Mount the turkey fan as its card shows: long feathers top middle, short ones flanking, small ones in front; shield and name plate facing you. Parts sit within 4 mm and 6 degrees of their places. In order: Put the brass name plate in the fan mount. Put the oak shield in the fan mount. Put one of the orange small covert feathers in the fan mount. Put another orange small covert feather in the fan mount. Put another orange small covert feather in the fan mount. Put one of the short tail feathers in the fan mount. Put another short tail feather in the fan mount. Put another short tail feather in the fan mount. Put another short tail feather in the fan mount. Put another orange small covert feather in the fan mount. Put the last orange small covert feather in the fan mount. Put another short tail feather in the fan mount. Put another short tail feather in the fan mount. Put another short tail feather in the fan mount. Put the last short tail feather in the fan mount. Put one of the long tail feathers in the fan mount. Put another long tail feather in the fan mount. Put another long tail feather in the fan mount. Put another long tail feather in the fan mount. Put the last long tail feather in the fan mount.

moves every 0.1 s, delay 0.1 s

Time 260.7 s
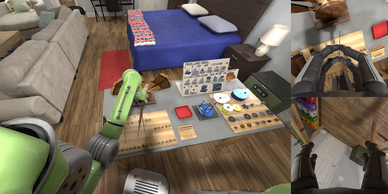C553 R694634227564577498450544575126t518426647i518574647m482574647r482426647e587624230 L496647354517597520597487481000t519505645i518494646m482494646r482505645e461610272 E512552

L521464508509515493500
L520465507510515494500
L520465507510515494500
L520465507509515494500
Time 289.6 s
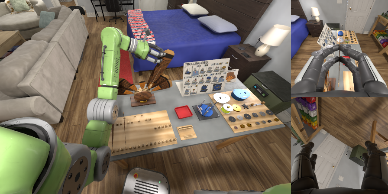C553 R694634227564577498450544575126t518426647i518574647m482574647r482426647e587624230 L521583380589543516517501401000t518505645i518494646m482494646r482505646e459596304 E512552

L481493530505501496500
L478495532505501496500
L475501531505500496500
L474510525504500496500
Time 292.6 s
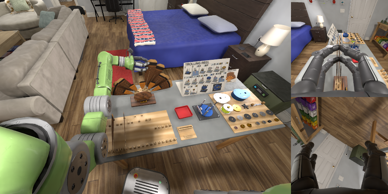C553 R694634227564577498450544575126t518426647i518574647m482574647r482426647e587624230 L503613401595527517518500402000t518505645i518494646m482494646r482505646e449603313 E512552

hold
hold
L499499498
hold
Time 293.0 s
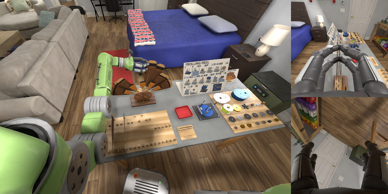C553 R694633227564577498450544575126t518426647i518574647m482574647r482426647e587624230 L503614401595527517518500402000t518505645i518494646m482494646r482505645e449604313 E512552

L499500499
L498504499
L497508498
L496510498
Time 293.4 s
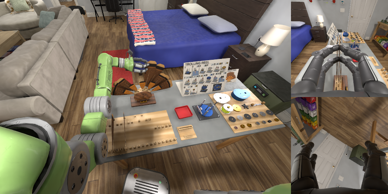C553 R694634227564577498450544575126t518426647i518574647m482574647r482426647e587624230 L502615401595527517518500402000t518505645i518494646m482494646r482505645e449604313 E512552

L497509499
L497508499
L498506499
L498503498
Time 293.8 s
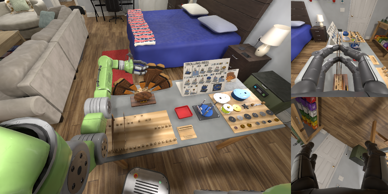C553 R694633227564577498450544575126t518426647i518574647m482574647r482426647e587624230 L501619401595527517518500402000t518505645i518494646m482494646r482505645e449606313 E512552

hold
hold
hold
L499501500t500478486i500536473m500536474r500466476
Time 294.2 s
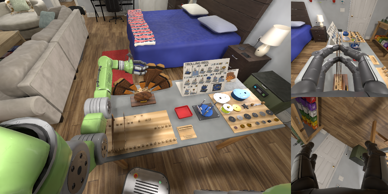C553 R694634227564577498450544575126t518426647i518574647m482574647r482426647e587624230 L501619401595527517518501402000t519505645i518494646m482494646r482505645e449606313 E512552

L499500499t500492496i500514493m500514493r500487494
L499499499t500501500i500500501m500500501r500500501
L497499499t500501500i500499500m500499500r500501500
L491498497t500501500i500499500m500499500
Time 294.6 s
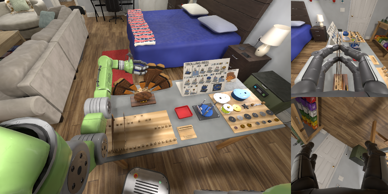C553 R694634227564577498450544575126t518426647i518574647m482574647r482426647e587624230 L501619401595527517518500402000t519507646i518493647m482493647r482507647e449606313 E512552

L485496496t500501499i500498499m500499499r500501499
L480496494500500501500t500503499i500497499m500497499r500503499
L479496492499499502500t500503499i500497499m500497499r500503499
L481501488496496503500t500502501i500497500m500497500r500504500
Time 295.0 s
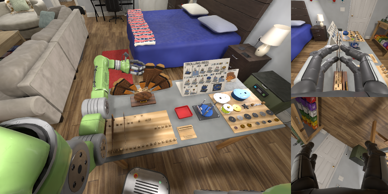C553 R694633227564577498450544575126t518426647i518574647m482574647r482426647e587624230 L495618399594528518518500402004t519509645i518490646m482490646r482509646e447605312 E512552

L485505485493493504500t500502501m500497500
L487509482491491506500i500498501m500498501r500503501
L486511480490489507500t500502501
L485513479489488508500
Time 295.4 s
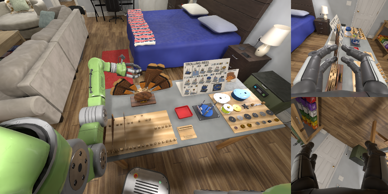C553 R694633227564577498450544575126t518426647i518574647m482574647r482426647e588624230 L489621393589537525530491405008t519512646i518488646m482487646r482512646e446609304 E512552

L485514480488488508500
L484515481488488508500
L483516483488488508500
L482517484487488508500
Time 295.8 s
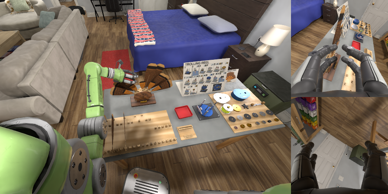C553 R694634227564577498450544575126t518426647i518574647m482574647r482426647e587624230 L482628385579552533549481415010t519513647i518487647m482487647r482513646e447613292 E512552

L482518485487489508500
L481518486488488509500
L481518486488488509500
L481518483488488508500
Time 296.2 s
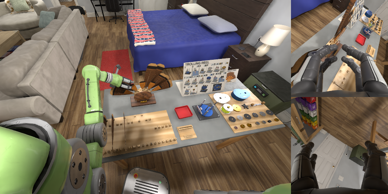C553 R694634227564577498450544575126t518426647i518574647m482574647r482426647e587624230 L474636379565567535566473430010t519513647i518487647m482487647r482513646e448614285 E512552

L481517481488488508500
L481516480488487509500
L482516480488488509500
L482517479488488509500
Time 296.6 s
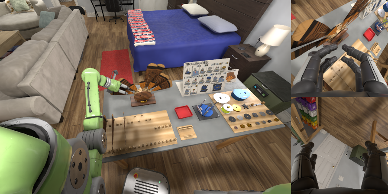C553 R694634227564577498450544575126t518426647i518574647m482574647r482426647e587624230 L466644372549580533581471449010t519513647i518487647m482487647r482513646e449613279 E512552

L482517479488488508500
L482516479488487508500
L481516479488487509500
L481516478488487509500
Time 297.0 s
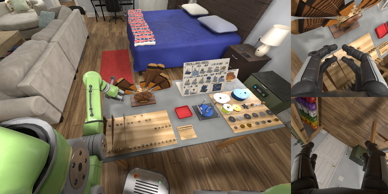C553 R694634227564577498450544575126t518426647i518574647m482574647r482426647e587624230 L458651363534591526592475470010t519513647i518487647m482487647r482513646e450613274 E512552

L481517478487488508500t500498500i500501500m500502500r500498500
L481517478487488508500t500496499i500506498m500506498r500495498
L481517479488487509500t500499500i500501500m500501500r500498500
L481518479488488509500
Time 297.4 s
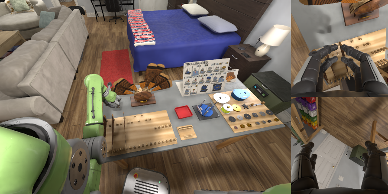C553 R694634227564577498450544575126t518426647i518574647m482574647r482426647e587624230 L449659353518597513598483492005t519511646i518490646m482490646r482511646e451612271 E512552

L482518479489488508500m500498501
L484518481490489507500
L485518483491491507500
L488519486492493506500
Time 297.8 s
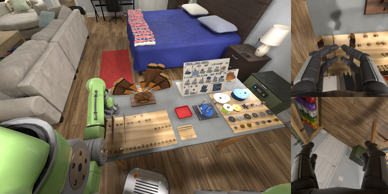C553 R694634227564577498450544575126t518426647i518574647m482574647r482426647e587624230 L442667345506600500599494510007t519512647i518489647m482488647r482511646e452612269 E512552

L491520489494494504500
L494521492497496502500
L497520495
L499517497
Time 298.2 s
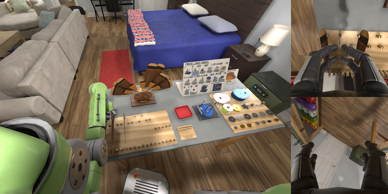C553 R694634227564577498450544575126t518426647i518574647m482574647r482426647e587624230 L439676340501600493598500518007t519512647i518488647m482488647r482511646e451614269 E512552

L500513499
hold
L499502499
hold
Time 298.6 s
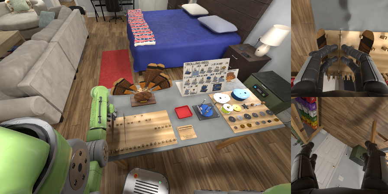C553 R694634227564577498450544575126t518426647i518574647m482574647r482426647e587624230 L439680340501600493598500518007t519512647i518488647m482488647r482511646e452616269 E512552

hold
L499503500
L499506501500501500500
L500508500
L499508499
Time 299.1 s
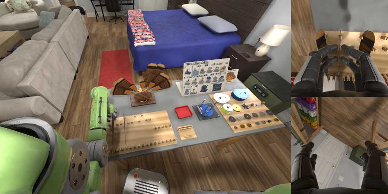C553 R694634227564577498450544575126t518426647i518574647m482574647r482426647e587624230 L439682341501600493598500518007t519512647i518488647m482488647r482511646e452617269 E512552

L499507499
L499505499501500500500
hold
L499501499
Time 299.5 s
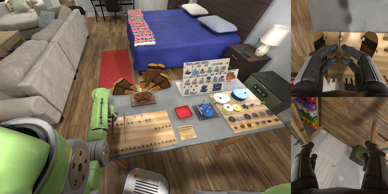C553 R694634227564577498450544575126t518426647i518574647m482574647r482426647e587624230 L439685341501600493599500517007t519512647i518488647m482488647r482511646e452618269 E512552

hold
Lt500495500i500505500m500505500r500495500
L499500499
Lt500495500i500505500m500506500r500495500
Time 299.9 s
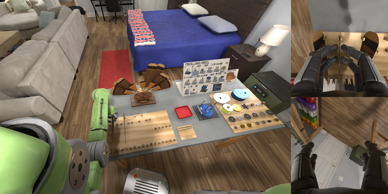C553 R694634227564577498450544575126t518426647i518574647m482574647r482426647e587624230 L439685341501600493599500517003t519509647i518490647m482490647r482509647e452618269 E512552

L499500499t500499499i500502499m500502499r500499499
Lt500487493i500520489m500520489r500481489
Lt500475484i500536475m500536475r500465475
Lt500468477i500544463m500544463r500456463
Li500542465r500457465
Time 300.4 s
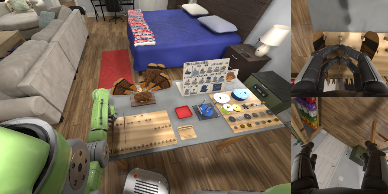C553 R694634227564577498450544575126t518426647i518574647m482574647r482426647e587624230 L439685340501600493599500517000t519506646i518494646m482494646r482506645e452618269 E512552

Li500542465m500542465
L499495499r500458466
L499487499t500470479
L500478500
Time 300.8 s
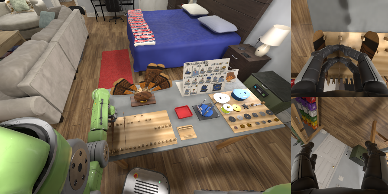C553 R694634227564577498450544575126t518426647i518574647m482574647r482426647e587624230 L439684340501600493599500517000t519505645i518494645m482494645r482505645e452618269 E512552

L502472501501501499500
L505469502503504497500
L509468504505506495500
L513467505507508494500
